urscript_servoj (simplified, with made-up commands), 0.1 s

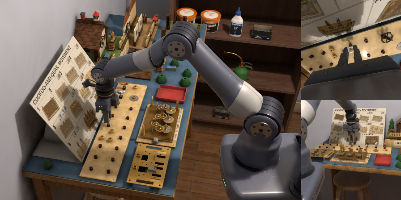R joints 23 57 63 0 61 -9, 581 -222 55, -1 0 -100, -24 -97 0, 18. Torso joints 532. Camera 461 956 1160, -3 -76 -65, -100 3 0
servoj([0.4014, 0.9952, 1.0921, -0.0030, 1.0577, -0.1594])
rq_move(213)
set_torso([0.532])

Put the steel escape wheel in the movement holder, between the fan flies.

servoj([0.4010, 0.9903, 1.0928, -0.0030, 1.0619, -0.1590])
rq_move(223)
